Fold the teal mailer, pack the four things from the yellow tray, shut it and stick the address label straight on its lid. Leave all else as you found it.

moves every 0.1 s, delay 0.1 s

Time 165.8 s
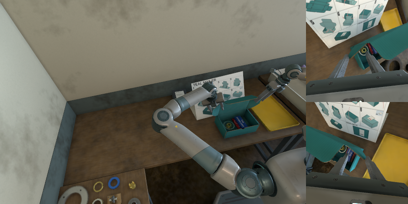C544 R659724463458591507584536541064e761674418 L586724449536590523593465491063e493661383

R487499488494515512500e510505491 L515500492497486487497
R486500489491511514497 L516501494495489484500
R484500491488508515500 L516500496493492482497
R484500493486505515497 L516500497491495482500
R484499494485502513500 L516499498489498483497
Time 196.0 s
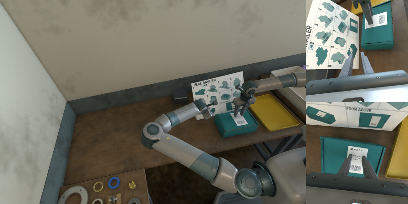C544 R627748451500600503599500515037e711667441 L572730454545575548535535413027e481666366

R502514493 L451501525486502480500
L458502528486502480505
R502495499 L468503528486503480500
R502488497 L477502526485503481503
R503486483e502489497 L486502524485502481500
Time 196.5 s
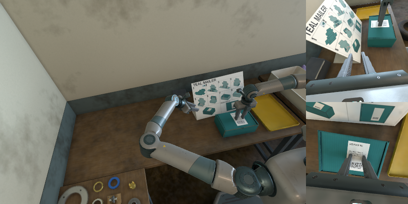C544 R628751448500600503599500515037e712668441 L552732465568566531538504408036e476681363

R505491466e504491497 L491501523486502481503
R505504467e502498499 L494502523486501481500e524533537
R504514479 L496502524486502481503e530539540
R502515492 L498503526485502481500e538543544
R501508498 L499504527485502481503e547542550
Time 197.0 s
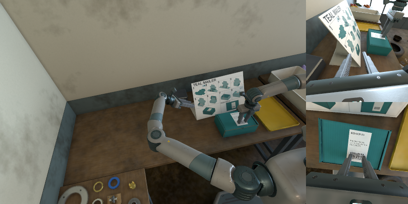C544 R629751439500600503599500515036e713667440 L547733476587547515531472409041e487697381

R501496499 L501504525486501483500e550534548
R501489499 L501504522488501485500e554525546
R501481500 L502503518490501488500e558516547
R500471503 L503501511493501491500
R500463507 L504500504
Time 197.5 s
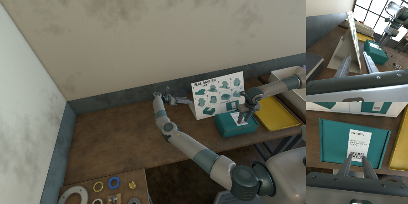C544 R629747439500600503599500516037e713664440 L547735486596528506520451415044e507707400

R499454512
R498448514
R499450513e498476493
R500458511e497480494
R500472507e498487496
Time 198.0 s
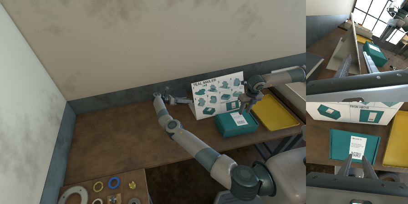C544 R628729444500600503599500515037e714656437 L547735486596526506519450416044e510708402

hold
hold
hold
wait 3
L503498497
L504498497
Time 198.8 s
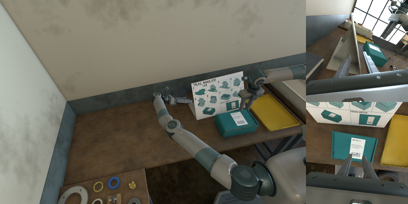C544 R628724446500600503599500515037e713652436 L547735487596527506519450416044e510708402

R502500499 L504498497
hold
hold
hold
hold
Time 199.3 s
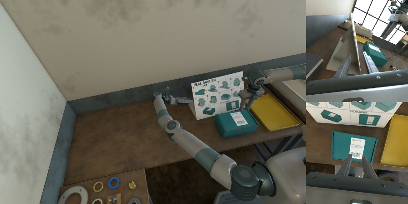C544 R629724446500600503599500515037e713652436 L548735486596527506519450416044e509708401

L512502498500499500495
L523505498
L534508498500500500494e500521494
L539509499e505522497
L537508500500500500497e507520498
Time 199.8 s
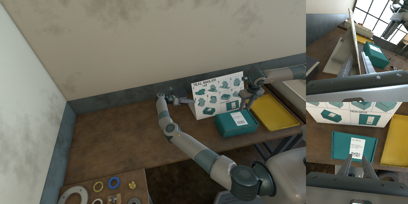C544 R628724446500600503599500515037e713652436 L555737487596527506519450416033e507711399

L530506500
L519503499
R500499499 L510501499
hold
L502499499501499500493
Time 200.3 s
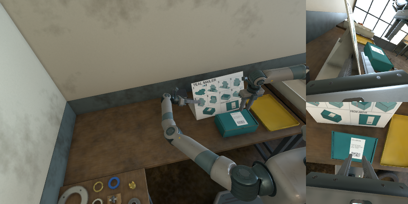C544 R628724446500600503599500515037e713652436 L565740487596527506520450416030e508717398

hold
L501499498500500500493
hold
L501499498500500500494
hold
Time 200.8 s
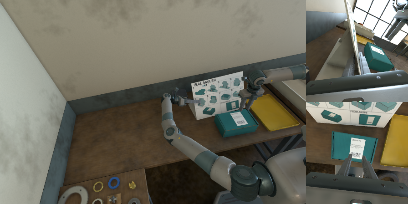C544 R628724446500600503599500515037e713652436 L565740487596527507520450416010e508717397

L500498499500500500497
hold
L501498499500500500497
hold
hold
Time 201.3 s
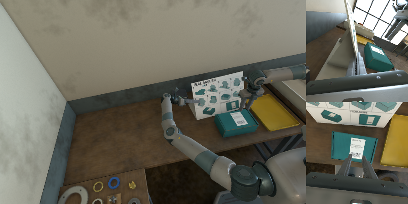C544 R628724446500600503599500515037e713652436 L565739487596527507520450416003e508717398

hold
hold
L501499498500500500504
hold
hold
L501498499
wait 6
L501498499
hold
hold
B500501500
B499508500
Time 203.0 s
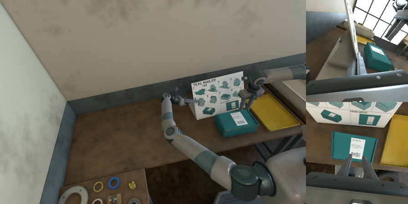C544 R628724446500600503599500515037e713652436 L564739487596527507520450416003e508717398

L501498499 B497522500
B495538500
B494549501
B493554501
B492554501
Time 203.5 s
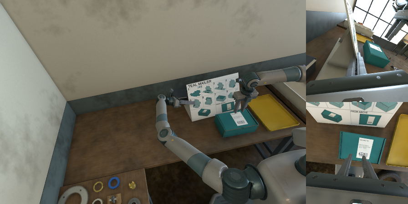C544 R611724441500600503599500516037e693652430 L548739482596527507520450416003e488717391

B493549500
B495538500
B497524501
hold
hold
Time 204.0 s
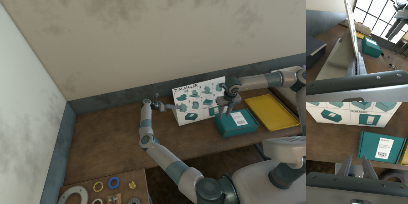C544 R590724434500600503599499516037e676653425 L526739476596527507520450416003e471716386

hold
hold
hold
hold
hold
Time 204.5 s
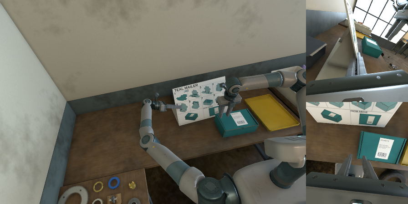C544 R592724435500600503599500516037e676652425 L528739476596527507520450416003e471717386

hold
L500498497500500500500
L490498492500499500500
L477499485500498500500
L465498479500497500500
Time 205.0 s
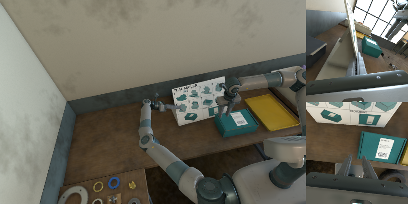C544 R592724435500600503599500516037e676652425 L527739475596527507521450416003e470717385

L457498476500496499500
L454497474500495499500e469501469
L453498473500495499500e470500469
L453498472501495499500e471499468
L454498471501496499500e476503468
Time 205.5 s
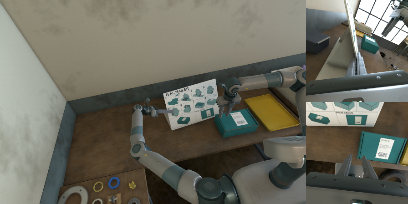C544 R591724434500600503599500516037e676652425 L510739465595528513526450417003e457717372

L456498469500496499500e479508467
L458498466500496499500e479508465
L460498464500496499500e478503463
L462498463500496499500
L467498466500497499500
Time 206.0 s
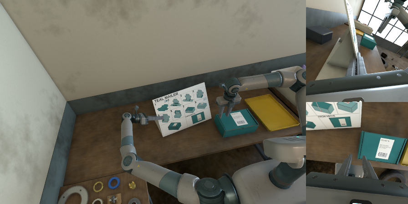C544 R591724435500600503599500516037e677652425 L491739452594527519531450419003e447719355

L474498472
L485498482500499500500
hold
L499498496
hold
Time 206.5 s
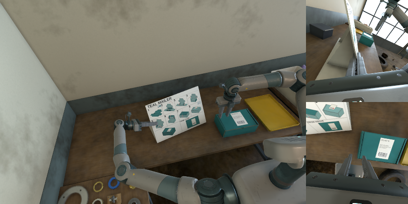C544 R591724434500600503599500516037e677652425 L481739441594527522533450420003e441718344

hold
L501498499500500500511
hold
hold
hold
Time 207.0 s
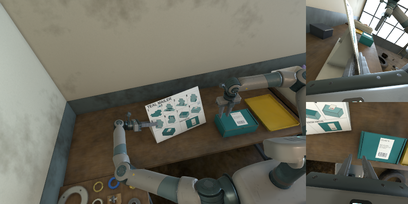C544 R591724434500600503599500516037e677652425 L481739441594527522533450420014e441718344

L501499499500500500520
L500499499
L492497497
L478493494
L463488491500500500507
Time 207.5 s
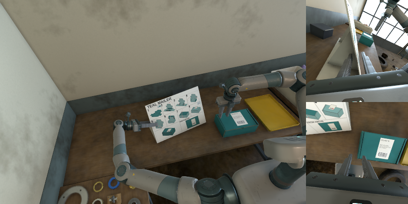C544 R591724434500600503599500516037e677652425 L479739441594527522533450420034e441718344

L450484489
L448483488500500500503e504486516
L453484489e505483518
L467488491
L483493495
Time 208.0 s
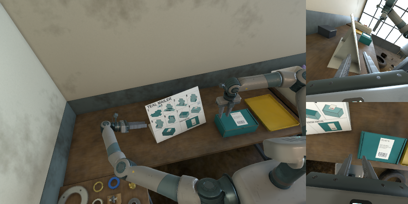C544 R591724434500600503599500516037e677653425 L459733436594527523534450420044e441713347

hold
hold
hold
hold
hold
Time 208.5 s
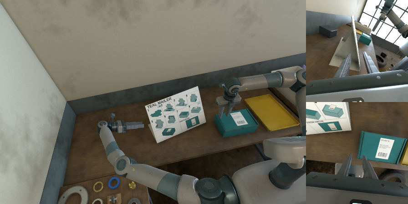C544 R591724434500600503599500516037e677653425 L456732435594527522533450420044e442711350

hold
hold
hold
hold
L501498498
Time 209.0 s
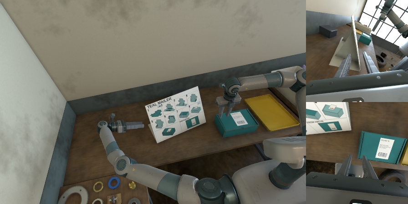C544 R591724434500600503599500516037e677653425 L456732435594527522533450420044e442711350

done
